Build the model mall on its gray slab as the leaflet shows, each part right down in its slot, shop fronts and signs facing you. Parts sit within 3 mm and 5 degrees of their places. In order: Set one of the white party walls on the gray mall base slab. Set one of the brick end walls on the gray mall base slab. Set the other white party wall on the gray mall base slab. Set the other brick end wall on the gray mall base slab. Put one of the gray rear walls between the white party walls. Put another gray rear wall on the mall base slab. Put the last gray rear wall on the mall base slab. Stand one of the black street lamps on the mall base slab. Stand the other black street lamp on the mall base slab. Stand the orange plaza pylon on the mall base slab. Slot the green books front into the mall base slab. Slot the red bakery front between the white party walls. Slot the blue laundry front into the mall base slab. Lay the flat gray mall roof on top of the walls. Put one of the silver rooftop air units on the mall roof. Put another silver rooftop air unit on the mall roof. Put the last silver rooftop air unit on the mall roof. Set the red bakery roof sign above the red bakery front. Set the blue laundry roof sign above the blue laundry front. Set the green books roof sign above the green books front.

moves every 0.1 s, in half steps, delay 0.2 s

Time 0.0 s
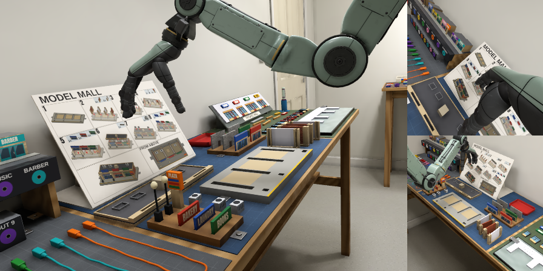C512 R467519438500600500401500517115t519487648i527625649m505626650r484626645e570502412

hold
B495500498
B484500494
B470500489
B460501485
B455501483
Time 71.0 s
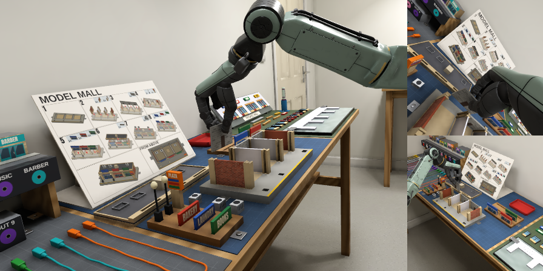C512 R508533432508596526416492553000t520545648i530565649m509564650r487552568e611510394

R498510504500494496500
R498516501
R500516500
R502514499
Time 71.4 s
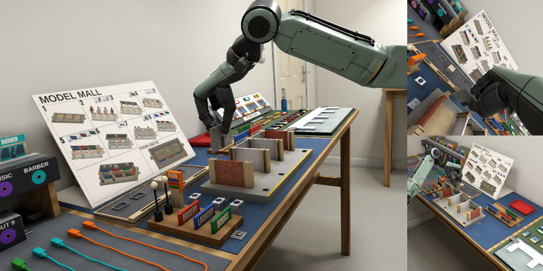C512 R507535433510596526414495550000t520545648i530565649m509564650r487552568e610510395

R502516499
R500514500
R498508501
R500502500
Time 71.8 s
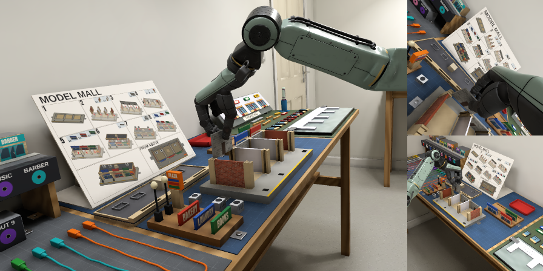C512 R507538433510596526414495550000t520545648i530565649m509564650r487552568e611510395

hold
hold
R500512500
R500526500
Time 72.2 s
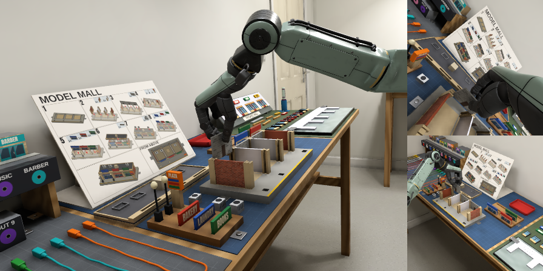C512 R507539433510596526414495550000t520545648i530565649m509564650r487552568e611510395

R500536500
R500542500
R500540500
R500532500
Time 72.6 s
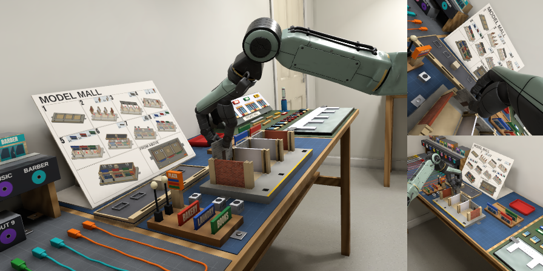C512 R507546433510596526414495550000t520545648i530565649m509564650r487552568e613511395

R500522500
R500514500t500509498i499496499m499495498
Rt500503499i500499499m500498499
Rt500499500i500501500m500501500
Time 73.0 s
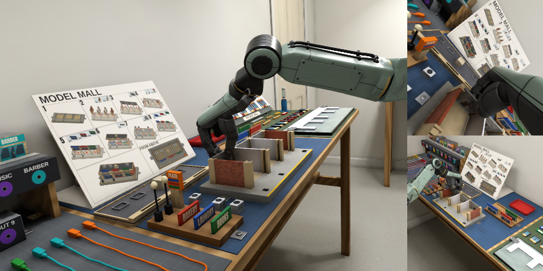C512 R507551433510596526414495550000t520545648i530565649m509564650r487552568e614511395

hold
Rt500499500i500501500m500501500
Ri500501500m500501500
Rt500497500i500503500m500503500
Rt500496500i500504500m500504500
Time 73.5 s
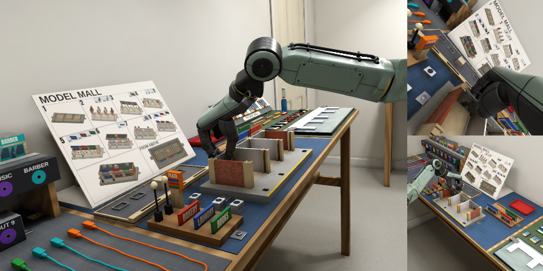C512 R507552433510596526414495550004t519543648i531567650m509566650r487552568e614511395

Rt500497500m500504500r500499502
Rt500499500i500503500m500504500r500498506
R499496498m500503500r500499506
R492482488498500501500t500497500i500505500m500505499r500499507
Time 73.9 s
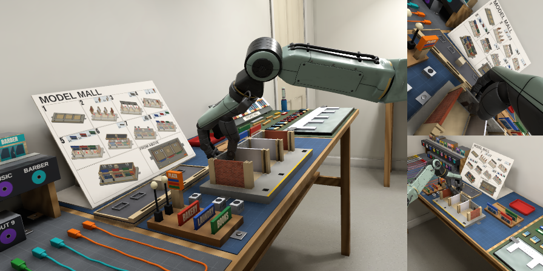C512 R507552433510596526414495550012t519540648i531571649m509570650r487551570e614511395

R484464475497500502500r500499506
R471452459492502503500m500503500r500498505
R462450448491502504500
R454458437489502505500
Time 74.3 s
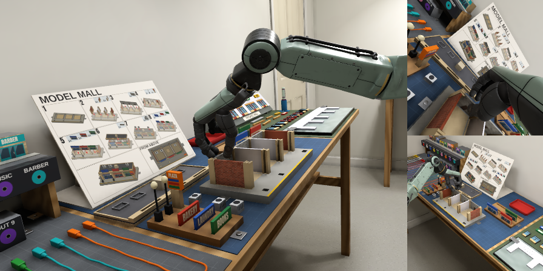C512 R504545427508597523414495551019t519537648i531575649m509575649r487549578e610510394

R452468429489502505500
R449476426487502506500
R447482425485502507500
R447486425485502507500
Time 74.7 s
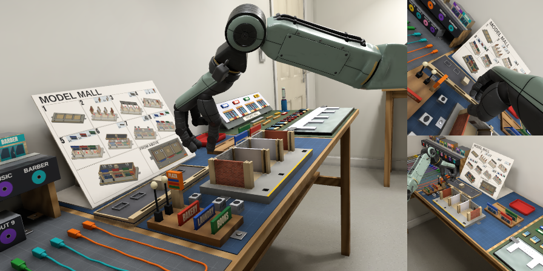C512 R493538412505599514415496553020t519537648i531576650m509576650r487548579e601506390

R448490427487502506500
R452498433489502505500
R460504442490502507500
R475510461492502505500
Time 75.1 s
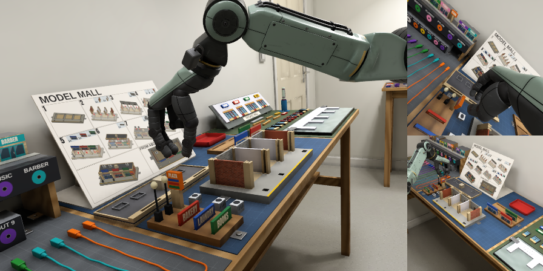C512 R481536396501600505416498554020t519537648i531576650m509576650r487548579e592501386

R487512480
R494508494
hold
hold
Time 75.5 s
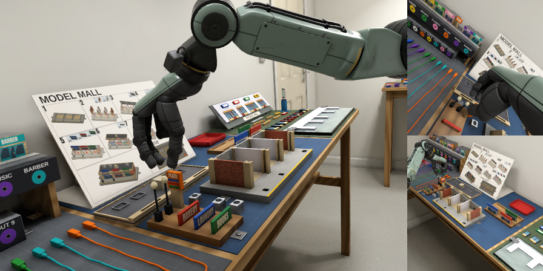C512 R477538390499600501417498555020t519537648i531576650m509576650r487548579e589499384

R502500499
R502502499
R500514500
R501528502500498500500
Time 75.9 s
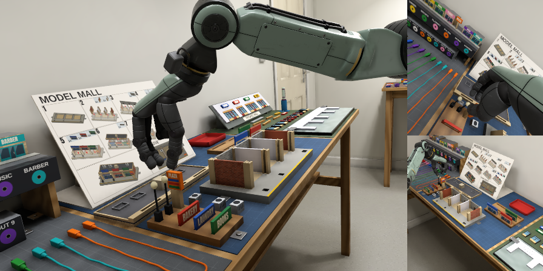C512 R477538390499600501417498555020t519537648i531576650m509576650r487548579e590499384

R501536502
R500536500
R500520500
hold
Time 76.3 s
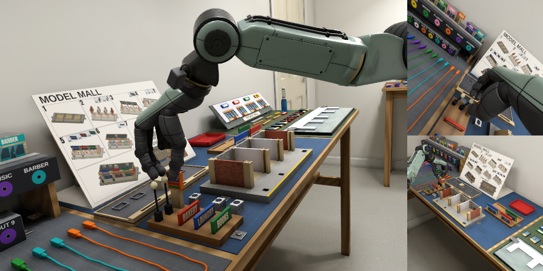C512 R477545390499600501416498554020t519537648i531576650m509576650r487548579e591500384

hold
R500500500t500502500m500498500
Rt500505500i500497500m500495500
hold
Rt500504500i500496500m500495500
